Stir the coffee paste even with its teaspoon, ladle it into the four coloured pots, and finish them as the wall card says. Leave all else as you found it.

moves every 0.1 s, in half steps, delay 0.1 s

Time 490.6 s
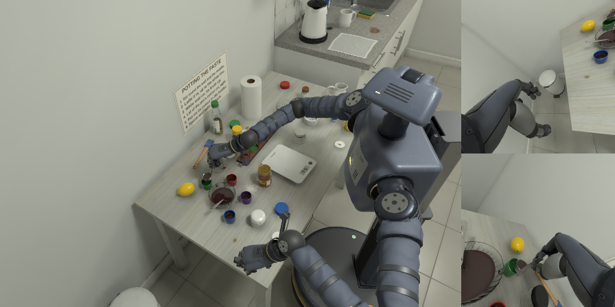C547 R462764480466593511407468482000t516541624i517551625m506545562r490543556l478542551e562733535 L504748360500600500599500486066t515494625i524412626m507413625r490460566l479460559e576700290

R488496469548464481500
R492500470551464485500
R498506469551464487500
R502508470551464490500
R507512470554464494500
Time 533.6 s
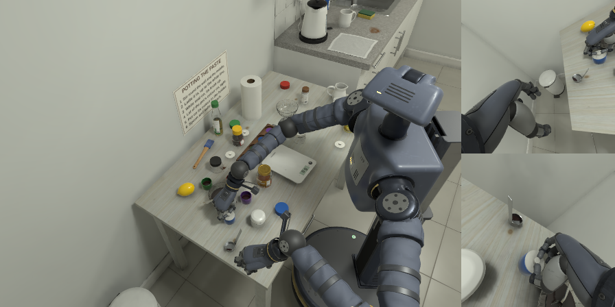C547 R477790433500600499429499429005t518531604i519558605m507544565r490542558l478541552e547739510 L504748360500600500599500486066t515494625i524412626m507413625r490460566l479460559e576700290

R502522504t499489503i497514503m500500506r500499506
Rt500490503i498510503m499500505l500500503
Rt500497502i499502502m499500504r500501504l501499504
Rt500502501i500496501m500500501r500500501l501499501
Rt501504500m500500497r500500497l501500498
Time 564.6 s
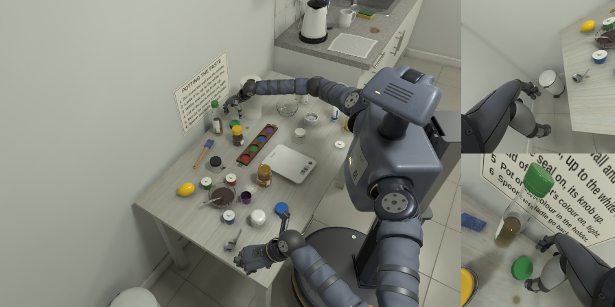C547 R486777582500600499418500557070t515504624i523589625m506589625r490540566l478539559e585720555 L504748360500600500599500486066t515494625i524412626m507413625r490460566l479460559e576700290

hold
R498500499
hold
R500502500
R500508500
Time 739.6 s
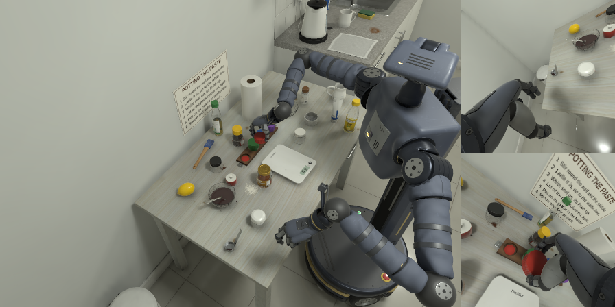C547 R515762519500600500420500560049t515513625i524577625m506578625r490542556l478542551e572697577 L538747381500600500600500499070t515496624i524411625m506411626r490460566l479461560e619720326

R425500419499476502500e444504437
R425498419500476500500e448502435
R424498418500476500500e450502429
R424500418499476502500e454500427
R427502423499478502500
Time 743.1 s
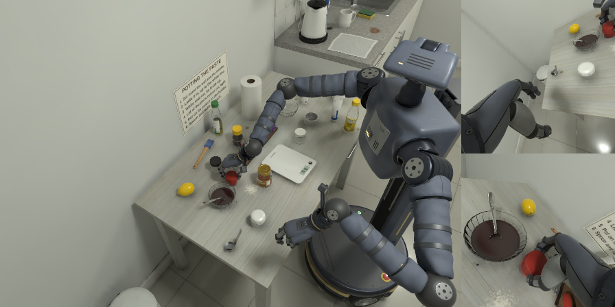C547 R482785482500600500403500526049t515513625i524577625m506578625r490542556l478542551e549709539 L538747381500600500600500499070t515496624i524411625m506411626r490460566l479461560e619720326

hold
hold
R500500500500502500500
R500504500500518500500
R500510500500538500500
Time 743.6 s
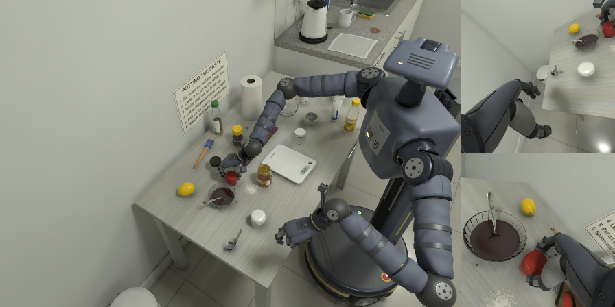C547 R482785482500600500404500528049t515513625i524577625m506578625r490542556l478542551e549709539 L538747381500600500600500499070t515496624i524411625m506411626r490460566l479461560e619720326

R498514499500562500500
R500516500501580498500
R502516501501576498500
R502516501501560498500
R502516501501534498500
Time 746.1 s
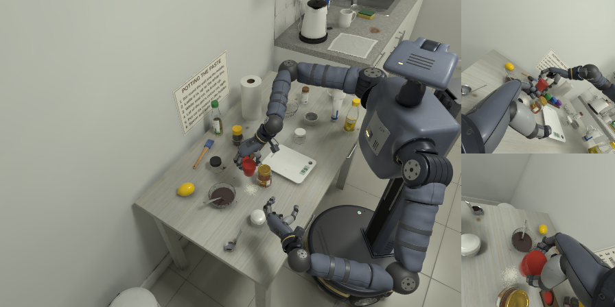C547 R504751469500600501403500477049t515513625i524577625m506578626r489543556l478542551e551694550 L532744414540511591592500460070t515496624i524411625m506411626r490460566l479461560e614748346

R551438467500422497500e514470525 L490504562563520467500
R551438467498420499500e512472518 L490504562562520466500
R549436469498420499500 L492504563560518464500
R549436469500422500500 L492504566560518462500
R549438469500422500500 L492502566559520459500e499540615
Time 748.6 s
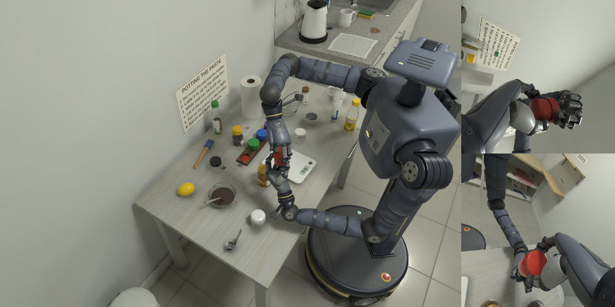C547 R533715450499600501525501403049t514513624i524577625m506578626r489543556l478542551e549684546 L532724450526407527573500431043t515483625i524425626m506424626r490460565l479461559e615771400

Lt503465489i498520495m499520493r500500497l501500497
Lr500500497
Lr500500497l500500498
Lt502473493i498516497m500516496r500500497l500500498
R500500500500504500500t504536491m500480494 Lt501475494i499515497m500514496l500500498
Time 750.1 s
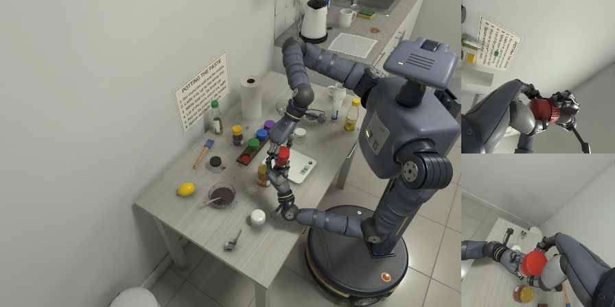C547 R533715450500600501417500444049t514513624i524577625m507578626r489543556l478542551e553666547 L532724450526407527573501431042t514482624i523426625m506425625r490457556l478458551e615771400

R501500498500602500500e489454409
R501500498501602498500
R501500498501602498500t506536491
R501502498501602498500e506466403
R501502498501600498500e523446406
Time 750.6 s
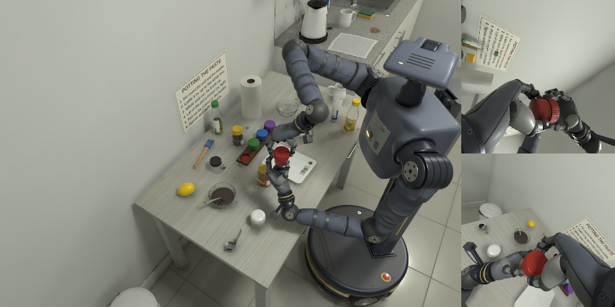C547 R533715450500600500405500532049t514513624i524577625m507578626r489543556l478542551e551657524 L532724450526407527572501431042t515483624i523426625m506426625r490457556l478458551e615771400

R503500500501600498500e534440409
R503500500500602497500e535454414 L502498501500500500500
R501500498498602499500e510498431
R500500497498602499500e477552456
R500502500500600497500e477550466
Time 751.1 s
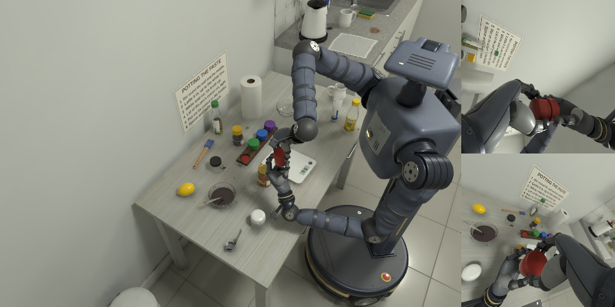C547 R533715450499600500468500595049t514513624i524577625m507578626r489543556l478542551e556646503 L532724450526407527572500431042t516483625i523426625m506426625r490457556l478458551e615771400

R502504501500586497500e517488456 Lt500464489i499518496m500517495
R504500498500566497500e550442445
R505496496498540499500e546450457
R502498497497518500500
hold
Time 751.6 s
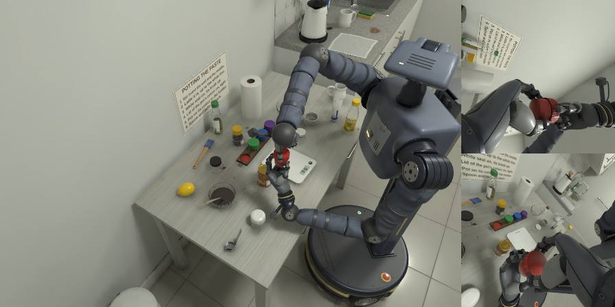C547 R533715450500600500526500596049t514513625i524577625m507578626r489543556l478542551e561644492 L533724450526407527572501431042t516483625i524426625m507426626r490457556l478458551e615771400

hold
Rt505532493i498485497m499482494
Rt502515498i499493499m500492498 Lt499465489m499518494
Rt500499500i500501500m500500501
Rt500498500i500502500m500501500
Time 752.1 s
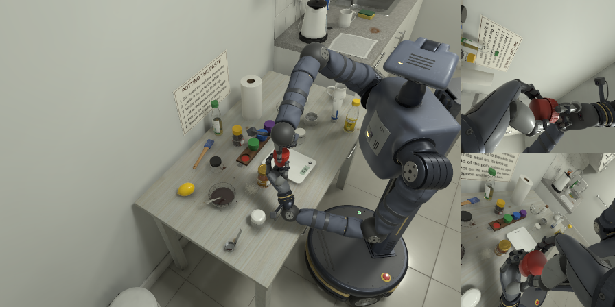C547 R533715450500600500527500596051t514513624i524578625m507579626r489543556l478542551e562643491 L532724450526407527572500431042t516483624i524426625m507426626r490457556l478458551e615771399

Rt501497500i500502500m500502500
Rt501496500i500503500m500502499
Rt501492499i500509500m500507499r500499502l500499501 Lt505465490
Rt501494500i499511500m499508499r500500504l501498505
Rt501497500i499505500m499506499r500499504l501499503 Lt507464489
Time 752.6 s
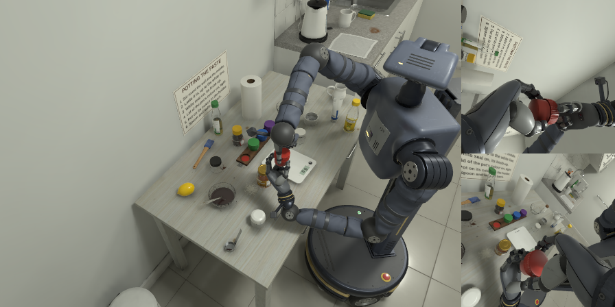C547 R533715450500600499527501596066t514506624i524586625m507587626r490542557l478541552e561644492 L532724450526407527572500431042t511483624i524427625m507425626r490457556l478458551e615771400

R500500500m500501500r501497504l501498503
Rt500501500m500498500r501497504l501499504
R501500498500484500500i500499500e495502506
R501500498500464500500r500500502l500500503e486510519
R502500501500438500500r500500502e472522539
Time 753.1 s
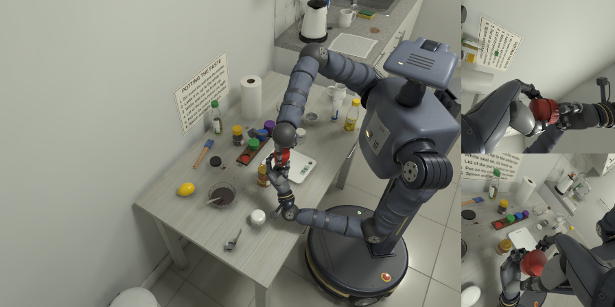C547 R533715450500600499519501598069t515505624i524589625m506589625r491539564l479539558e561644492 L532724450526407527572500431042t512483624i524427625m507425626r490457556l478458551e615771400

R500500503500414500500l500500501e464532553 Lt507464489
R500498500500402500500r500501501e492494549
R501498498500398500500e517464542
R504498498502398501500r499501501
R503500500500398500500
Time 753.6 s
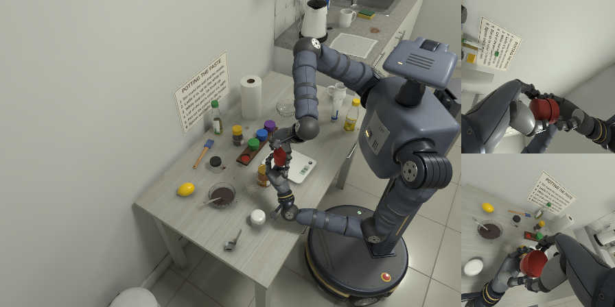C547 R533715450501600500441501581069t515505624i524588625m506588625r491540565l479539559e558644503 L532724450526407527572500431042t514483624i524427625m507426626r490457556l478458551e615771400

R499500502498398499500
R498500503500398500500
R502500501499398502500
R504500501500400500500
R504500501500400500500e500538599
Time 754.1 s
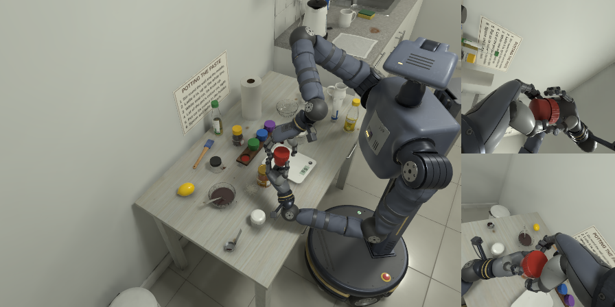C547 R533715450501600501400501500069t515505624i524588625m506588625r490541566l479539559e557645526 L532724450526407527572500431042t514483624i524427625m507426626r490457556l478458551e615771400

R500500503500398500500
R499500502498402499500
R499500502498408499500e500554564
R499500502500412500500
R498500499500412500500
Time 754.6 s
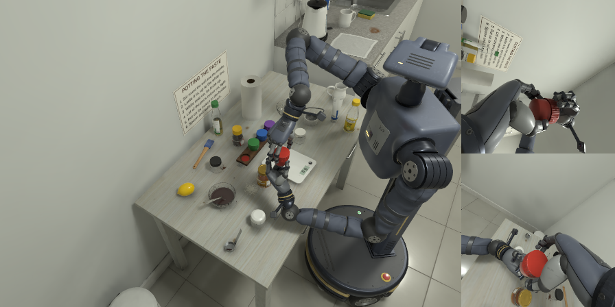C547 R533715450500600501437501423069t515505624i524588625m506588625r490541566l479539559e557658548 L532724450526407527573500431042t514483624i524427625m507426626r490457556l478458551e615771400

R498500499500412500500e473596513
R497500500500408500500e463622493
R498502503501404498500
R499502502498418499500 Lt506464489
R501500498499440502500t500505500i500495500m500496500
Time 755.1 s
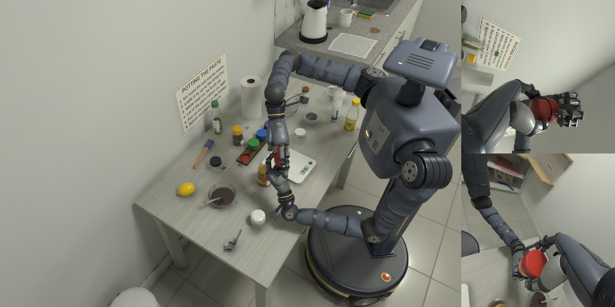C547 R533715451500600501514501401069t515505624i524588625m506588625r490541566l479539559e551681549 L532724450526407527573500431042t514483624i524427625m507426626r490457556l478458551e615771400

R503500500500466500500t500513500i500487500m500488500
Ri500487500m500488500
Rt500511500i500489500m500488500
Rt500506500i500498500m500499500
Rt501520497i499492499m500494498r500500497l500500498
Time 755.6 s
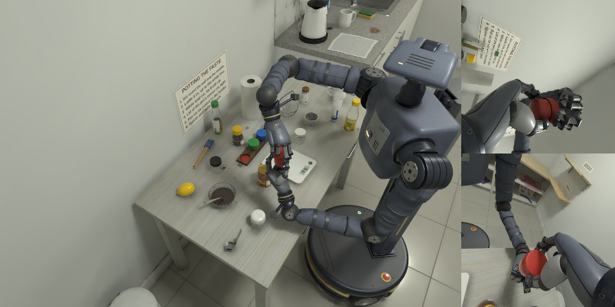C547 R533715451500600500534500406052t515512625i524579626m506579626r490541566l479539559e548684544 L532724450526407527573500431042t516483624i524427626m507426626r490457556l478458551e615771400

Rt503533492i498486497m500487495l501500497
Rt503534491i498483496m500485495r500500497
Rt503535491i498480496m499482495r500500497l501501497
hold
Rr500500497l500500498
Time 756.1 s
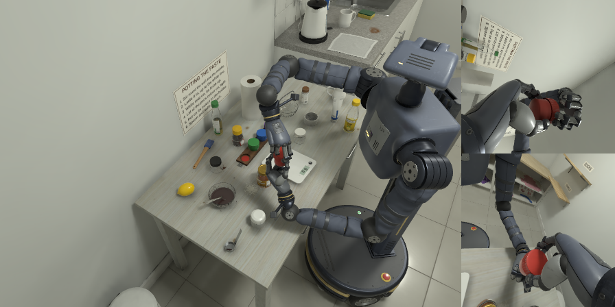C547 R533715451500600500534500406050t515514624i524579625m506579625r490540562l479540555e548684544 L532724450526407527572500431042t516483624i524427626m507426626r490457556l478458551e615771400

Rr500501497l500500498
hold
R500500500499504502500t504536490r500501497l500501498
R500500500500522500500
R502500501500544500500
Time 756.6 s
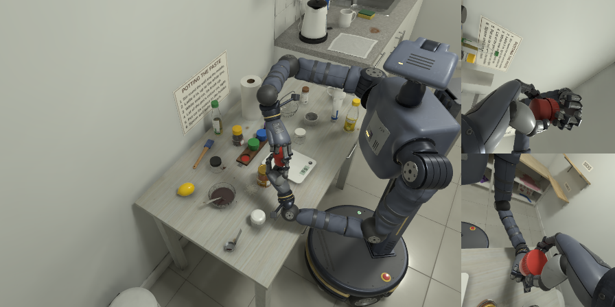C547 R533715450499600500531500405050t514514624i524579625m505579625r490541558l478540552e548684544 L532724450526407527572500431042t517483624i524427626m507426626r490457556l478458551e615771400

R502500501502568501500r500501499l500501499 Lt501464489m499517494
R503500500502586501500
R501500498500592500500
R501500498500592500500
R501500498500594500500e508440486
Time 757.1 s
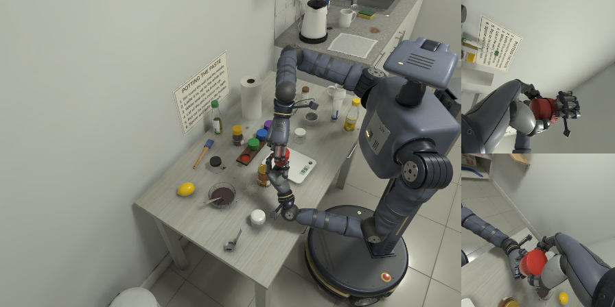C547 R533715450500600501464501407050t513514624i524579625m506579625r490542556l478542551e553677551 L532724450526407527572500431042t518483624i523426626m506426626r490457556l478458551e615771400

R501500498500596500500
R501500498500598500500 Lt500464489
R500502497500602500500t507535490m500482495r500501499
R500502497500606500500e487452409
R498500499501608498500 Lt499465489i500518495
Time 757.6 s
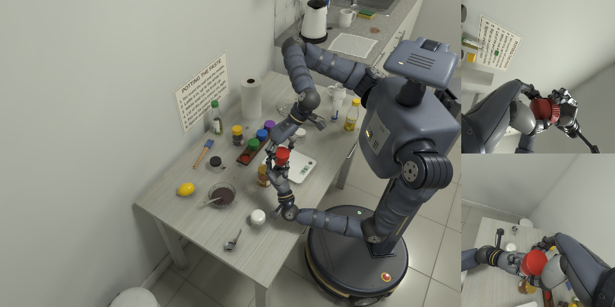C547 R533715450500600500405500468050t512514624i524579625m506579625r490543556l478542551e552663542 L532724450526407527572500431042t518483624i523426626m506426626r490457556l478458551e615771400

R500500500501608498500
R500502500503608500500t508536490e499472396
R500502500503606500500e517454398 Lt498464489i499518496
R501502498501606498500e530442403
R501500498500606500500e536446410
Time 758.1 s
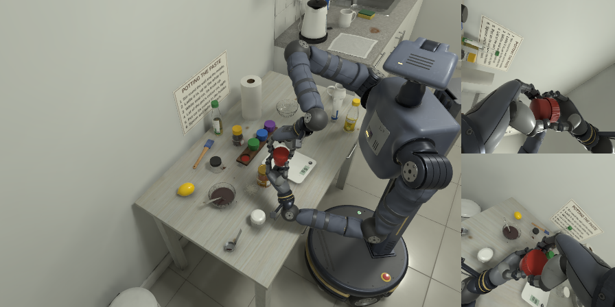C547 R533716450501600500420500560050t513514624i524578625m507579625r490543556l478542551e552653516 L532724450526407527572500431042t517483624i523426625m506426626r490457556l478458551e615771399

R500500500498606499500
R500500500498600499500t509536490e482542457 Lt497465489m499518493
R496502502498586499500
R496504502498572499500e495520476
R502504501500566497500e531464461
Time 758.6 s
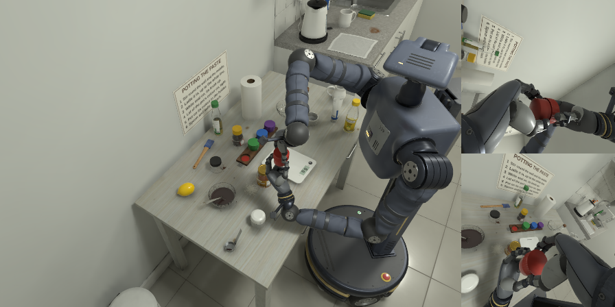C547 R533716450500600500493500600050t514514624i524579625m506579625r490543556l478542551e553653500 L532724450526407527572500431042t517483624i523426625m506426626r490457556l478458551e615771399

R503500500498560499500e558434443
R501498498499552502500e560440444
R498500499497530500500e535472466 Lt497465489
R496500502498512499500
hold
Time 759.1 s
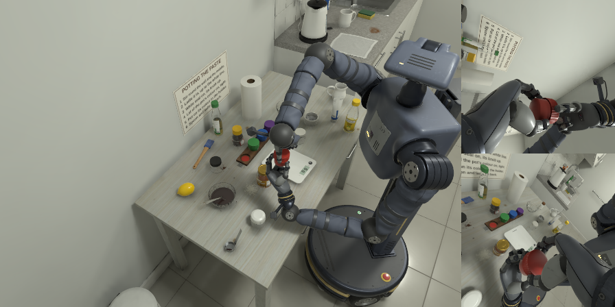C547 R533716450500600500534500594050t514514624i524579625m506579625r490543556l478542551e564642488 L532724450526407527572500431042t516483624i523426625m506426626r490457556l478458551e615771399

hold
hold
Rt507526495i498486498m499487497
Rt502508500i499496500m500496500
Rt500499500i500501500m500501500
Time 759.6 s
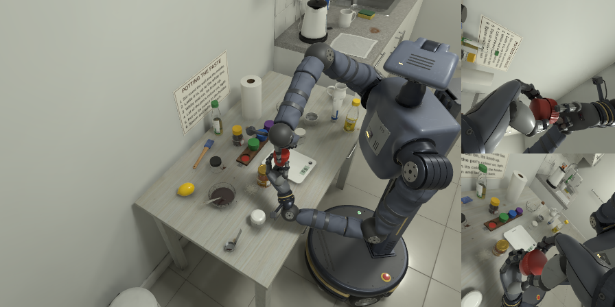C547 R533716450500600500535500594050t514514624i524579625m506580626r490543556l478542551e564642488 L532724450526407527572500431042t516483624i523426625m506426626r490457556l478458551e615771399

Rt501498500i500502500m500502500
Rt501496500i500503500m500502500
R501502498t500495500i500504500m500502500r500500501 Lt504465490i499515496
Rt501491500i500510500m500508499r500499502l500500503 Lt507465490
Rt501494500i499508500m500508499r500498506l500499503
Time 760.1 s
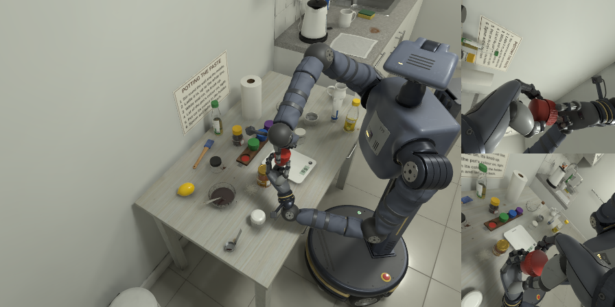C547 R533716450500600500535500594061t514509624i524584625m506586626r490543556l478542551e564642488 L532724450526407527572501431041t508483624i524428625m507425626r490457556l478458551e615771400

Rt501497500i499502500m500505499r500499504l501498506 Lt509465490m499520492
Rm500498500r500497504l501499503
R502500501500494500500t500501500m500496500r500498504l500500503
R502500501500476500500l500500502e492502514 Lt508465490
R500500500500452500500e481508530
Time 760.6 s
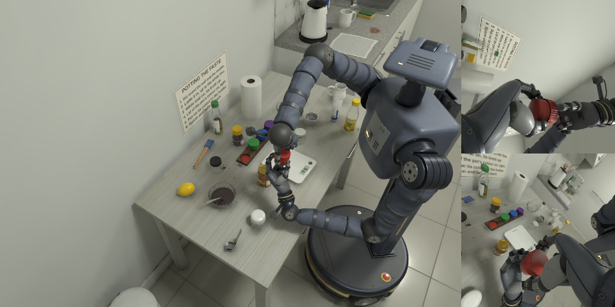C547 R533716450500600500531500595069t515505624i524588625m506589625r490539564l478540557e564642488 L532724450526407527572500431041t511483624i525428625m507425626r490457556l478458551e615772400

R500500500500424500500r500501501e467520550
R500500500500404500500r500501501l500500501e458534566 Lt507464489i498516496m498519493
R500500500500396500500r500501501
R500498500499394502500l501499501
R504498498499394502500e505478565
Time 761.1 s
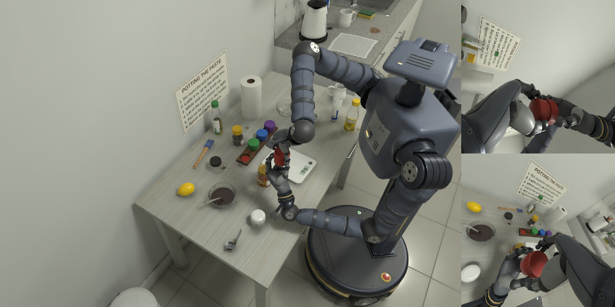C547 R533716450501600500455501589068t515505624i524588625m506589625r490540566l478540559e557647501 L532724450526407527573500431042t513483624i525428625m506426626r490457556l478458551e615772400

R504498498500394500500e497496576
R502500501500394500500
R499502502500394500500
R499500502500394500500 Lt507464489
R502500501500394500500e501532604
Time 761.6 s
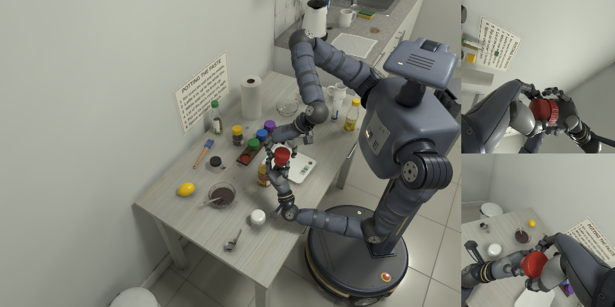C547 R533716450501600500401501513068t515505624i523588625m506589625r490540566l479539560e556647523 L532724450526407527573500431042t514483624i525428625m506426626r490457556l478458551e615771400

R502500501500394500500
R502500501500396500500
R500500503498402499500e505552575
R499500502498408499500
R497500500498422499500
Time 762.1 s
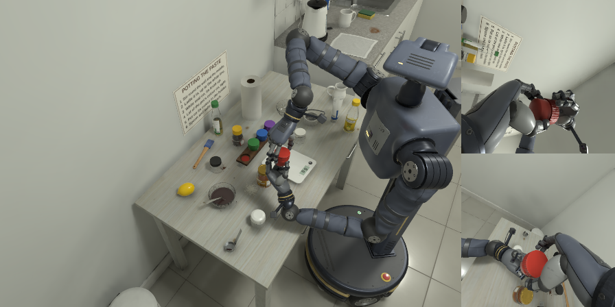C547 R534716450500600501431501427068t515505624i523588625m506589625r490540566l479539560e557658547 L532724450526407527573500431042t516483624i525427625m505427625r490457556l478458551e615771400

R498500499500436500500t500501500i500499500m500498500
R500500500500460500500t500510500i500490500m500490500
R500500500500482500500t500512500i500488500m500488500 Lt503463489m500517494
Rt500511500i500488500m500488500
Rt500503500i500500499m500500499
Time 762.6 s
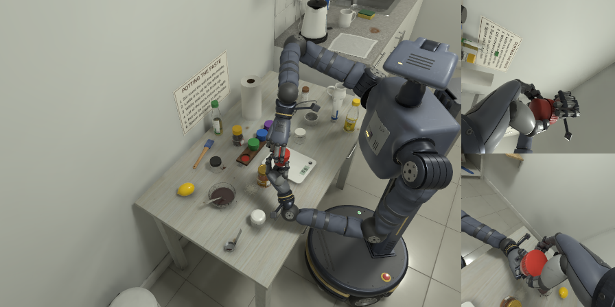C547 R533716450500600501465500406053t515512625i524579626m507580625r490540566l479539560e556667552 L532724450526407527573500431042t516483624i525427625m506426626r490457556l478458551e615771400

Rt501517498i499495499m500495498r500500498l500500498
Rt502531494i499489498m499489497r500500497l500500497
Rt503534492i499485498m499485496
Rt503535491i498482497m499482496r500500497l501501497
Ri498481497m500481495r500500497
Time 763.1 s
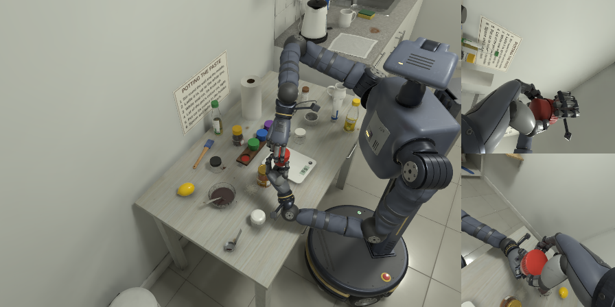C547 R533716450500600501465501406050t515514624i524579625m506579625r490540563l479539557e555667552 L532724450526407527572500431042t516483624i525427625m506426626r490457556l478458551e615771400

Rl501501498
Rt502535491m500482495r500500497l500500498
hold
Rr499501497l500500498
R500500500500512500500
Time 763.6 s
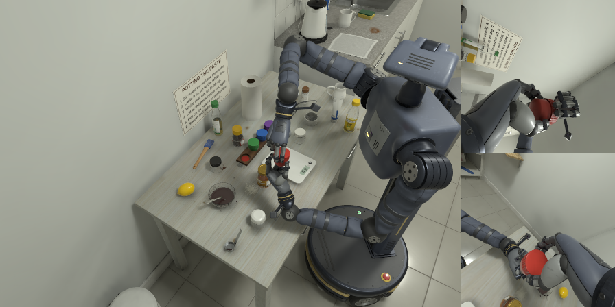C547 R533716450500600501465501406050t515513625i524578625m507579625r491540559l479540553e555667552 L532724450526407527572500431042t516483624i525427625m506426626r490457556l478458551e615771400

R500500500500528500500
R500500500500548500500r500501499l500501499e509460487
R501500498500566500500 Lt501464489i497518495
R501500498500578500500t507536491i498483497r500501499l500501499
R501500498500580500500
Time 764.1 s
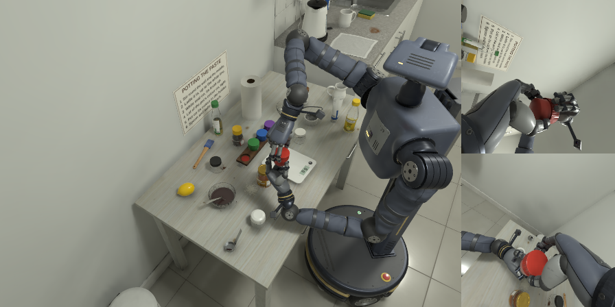C547 R533716450500600501432501427050t512514624i524578625m507579625r490542557l478541552e557660549 L532724450526407527572500431042t518483624i523426625m506426626r490457556l478458551e615771400

R498502499500570500500 Lt499465490
R498502499500554500500e498468454
R500500500500540500500t509536491i497483497r500501499
R500500500500534500500 Lt498465490
R500500500500532500500
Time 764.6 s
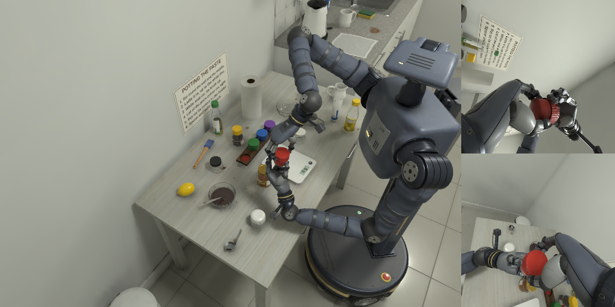C547 R533716450500600500405500469050t513514625i525578625m507579625r490542556l478541551e557651538 L532724450526407527572501431042t518483624i523426625m505426626r490457556l478458551e615771400

R500500500501530498500
R500500500501530498500 Lt497465490
R500500500502530501500
R500500500502530501500t509536490
R501500498500530500500e503486465
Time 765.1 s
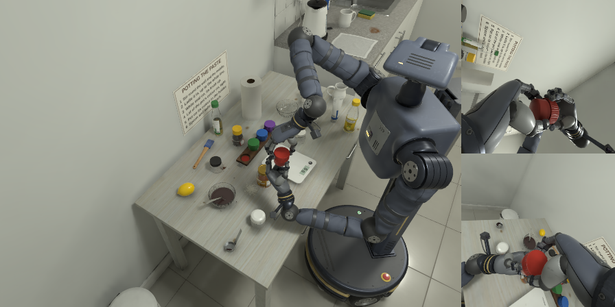C547 R533716450500600500400500496050t513514625i524578625m507579625r490543556l478541551e556648531 L532724450526407527572501431042t516483624i523426625m505426626r490457556l478458551e615771400

R498500499500530500500
R498500499500530500500
R500500500500530500500 Lt498465489i500518496
R500502500500532500500
R500502500502532501500t511536491
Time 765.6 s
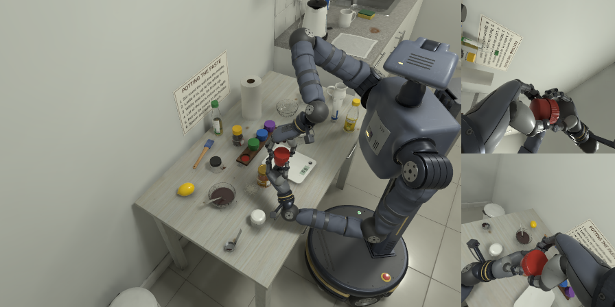C547 R533716450501600500402501522050t512514624i525578625m507579625r490543556l478541551e556646524 L532724450526407526572501430042t517483624i523426625m505426626r490457556l478458551e615771400

R500500500503530500500 Lt496465490
R500500500501526498500
R500502500500518500500t513536490m498481494
R502502501500514500500 Lt494465489
R502502501501514498500
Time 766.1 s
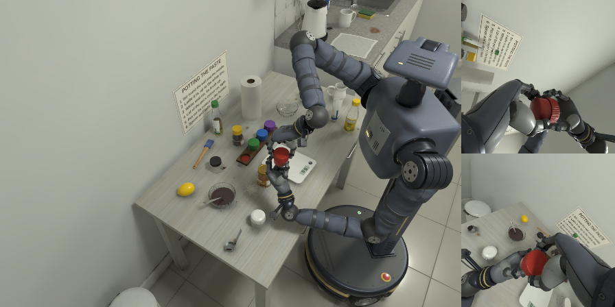C547 R533716450500600500408500540050t512514624i525578625m507579625r490543556l478541551e556646518 L532724450526407526571500430042t517483624i523425625m505427626r490457556l478458551e615771399

R502500501501514498500e505494486
R500502500500512500500t514536490i496482496
R502500501500514500500 Lt493466489i500520495m501517493
R502500501500514500500
R502502501501514498500t515536490
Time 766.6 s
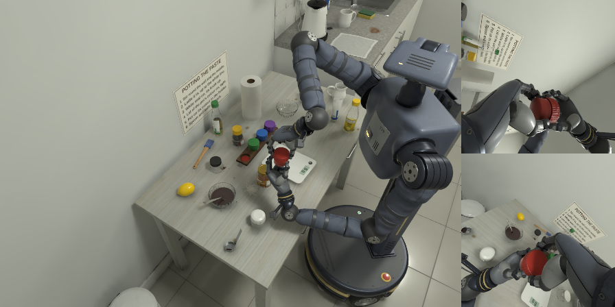C547 R533716450500600500412500548050t512514624i525578625m507580625r490543556l478541551e557645515 L532724450527407526571500430042t517483624i523425625m506427626r490457556l478458551e615771399

R502502501501514498500
R502502501501514498500 Lt492465489
R502502501500514500500t516536489
R500502503500512500500
hold
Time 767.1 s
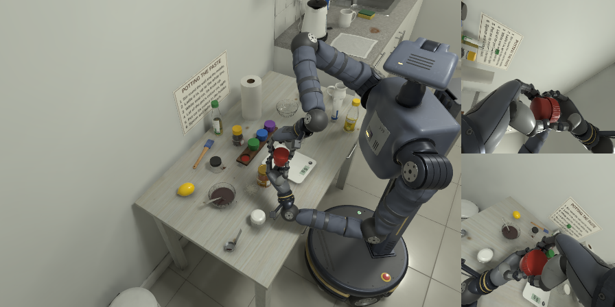C547 R533716450500600500416500555049t513514624i525578625m507580625r490543556l478541551e557645513 L533724450527407526571500429041t517483624i523425625m506427626r490457556l478458551e615771399

Lt491466489
Rt516536490i495481496
hold
R502500501501514498500
R502502501501526498500
